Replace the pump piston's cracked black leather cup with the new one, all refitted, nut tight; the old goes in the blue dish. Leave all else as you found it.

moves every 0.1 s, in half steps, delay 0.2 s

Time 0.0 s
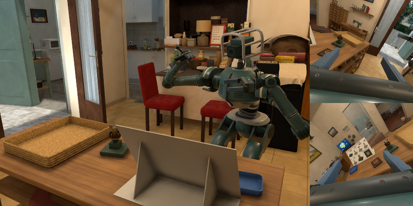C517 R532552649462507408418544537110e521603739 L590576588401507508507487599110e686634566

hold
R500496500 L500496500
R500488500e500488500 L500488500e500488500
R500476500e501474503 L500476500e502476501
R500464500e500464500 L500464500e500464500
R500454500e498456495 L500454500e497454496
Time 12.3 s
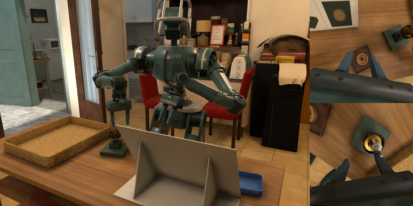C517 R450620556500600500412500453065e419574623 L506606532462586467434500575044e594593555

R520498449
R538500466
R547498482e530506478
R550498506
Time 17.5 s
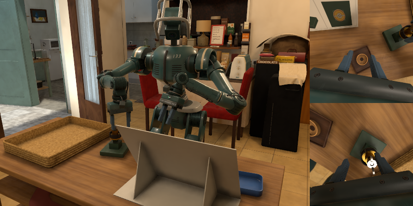C517 R456619545500600500412500453066e428572614 L506606532462587467434500575044e594594555

R508500551
R484500544
R466500533
R454500515
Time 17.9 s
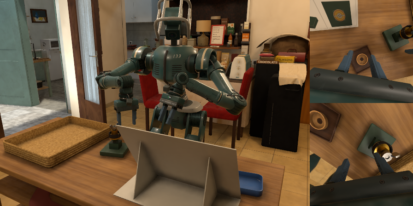C517 R460619554500600500412500453066e425574617 L506606532462586467434500575044e594594555

R453500497
R460500475
R470500463
R478500472
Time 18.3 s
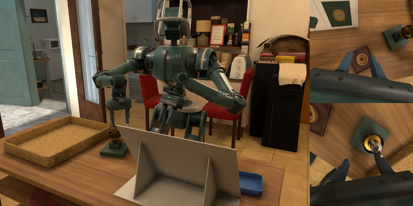C517 R451619556500600500412500453066e419574622 L506606532462586467434500575044e594594555

R481502487
R484502491
R489500486
R502498479
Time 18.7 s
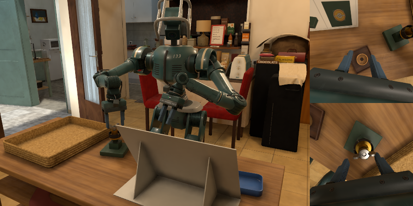C517 R446619551500600500412500453066e421572620 L506606532462586467434500575044e594594555

R510500480
R507500486
R503500495
hold
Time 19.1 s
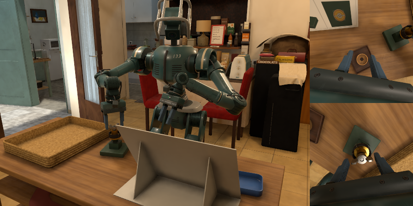C517 R446619547500600500412500453066e423571618 L506606532462586467434500575044e594594555

hold
R500500500500500500460
R500500500500500500460
R500500500500500500460
R500500500500500500460
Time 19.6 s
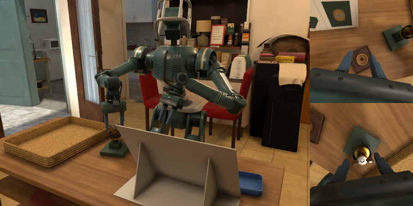C517 R446619547500600500412500453061e424571617 L506606532462586467434500575044e594594555

R500500500500500500490
R500500500500500500490
R500500500500500500490
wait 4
R500488500
R500476502
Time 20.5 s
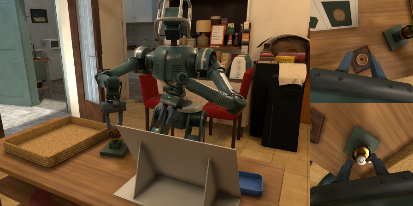C517 R446619547500600500412500453051e424571617 L506606532462586467434500575044e594594555

R500472502
R500474500
R500484500
hold
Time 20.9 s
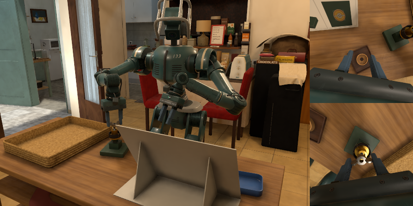C517 R446615547500600500412500453051e423569617 L506606532462586467434500575044e594594555

R500500500
hold
R498498500 L496500501
R489492506496500501500 L483502505
R475486517493502504500 L468502513500504500500
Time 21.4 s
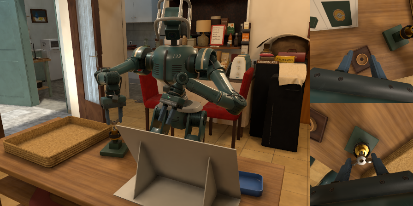C517 R446613547500600500412500453051e423568617 L506606532462586467434500575044e594594555

R452488534489504504500e455510550 L445504519500506500500
R432494546483506505500 L427506525498508500500
R421498555481508506500 L416508529498508500500
R418498559479508506500 L413506532500510502500
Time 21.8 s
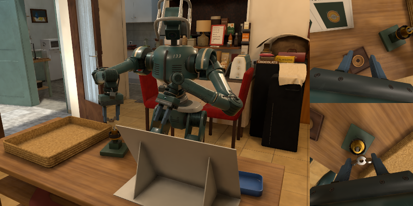C517 R440611551497600494411495454051e417569623 L499607534461587468436500577044e587595554

R418496559479506508500 L413506532500510502500
R418496557479506508500 L413508532498510502500
R416496558479508508500 L410508530498510502500
R420498557481508506500 L412506530500510500500e424500515
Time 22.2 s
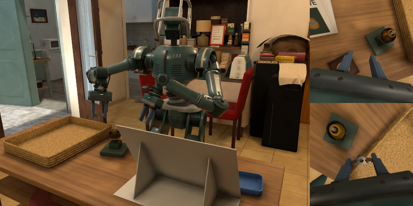C517 R423610564491597479409483461051e404571644 L480609541459586471442500581044e570596554

R421496555481506508500 L418506529500510502500
R429496551481506508500 L430506526498508502500
R445496540485506505500 L447504519498506502500
R464498526491504504500 L464502513
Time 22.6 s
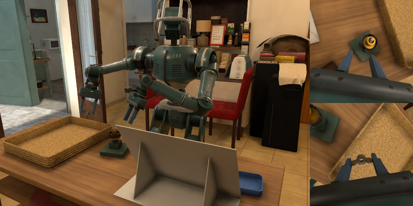C517 R404609576483592465409472470051e398570667 L461610547456586474448500585044e553595557

R484500511 L483502505500502500500
R495500503
hold
hold
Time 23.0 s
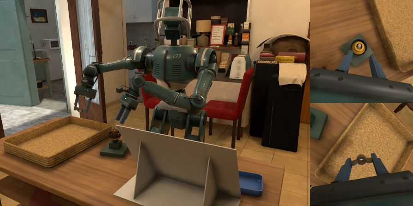C517 R396609582479588458409466475051e397568679 L452611550455586474451500587044e546594559

R502500500
hold
L498506492
L492514481
L485524476
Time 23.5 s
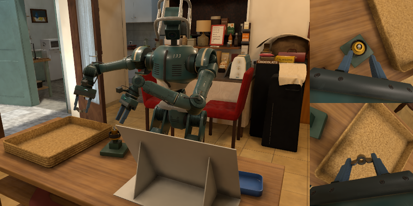C517 R396609582479588458409467475051e397568678 L452611550455586475451500587044e546594558

L480534482
L479540486
L482536489
L487524495
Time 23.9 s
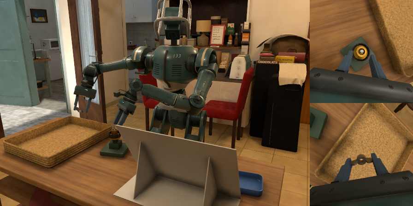C517 R396609582479588458409467475051e397568678 L449616546455586475451500587044e545594559

hold
L500502500
hold
hold
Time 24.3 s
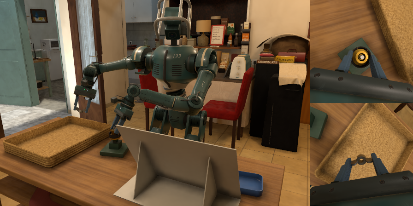C517 R396609582479588458409467475051e397568678 L446621544455586475451500587044e543595561

L500498500500500500460
L500498500500500500460
L500500500500500500460
L500500500500500500465
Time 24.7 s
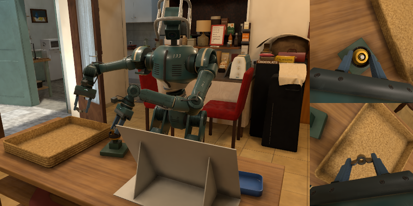C517 R396609582479588458409467475051e397568678 L446621544455586475451500587040e544595561

hold
hold
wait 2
L500482500
L500460500
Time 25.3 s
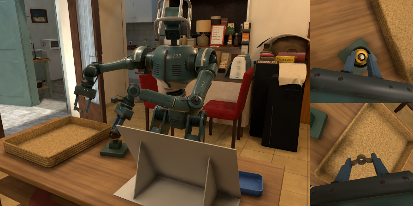C517 R396609582479588458409467475051e397568678 L446621544455586475451500587029e544595561

L502432498
L511420492500498500500
L537438472500490500500
L564468453500484500500e541500480
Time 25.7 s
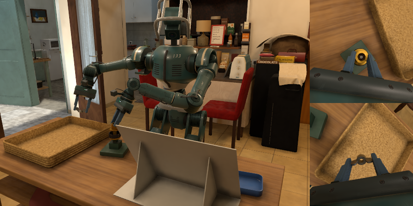C517 R396609582479588458409467475051e397568678 L447611544455586475451500587029e542592559

L576498444500480500500
L577524446500480500500
L568550452500482500500
L557570460500486500500
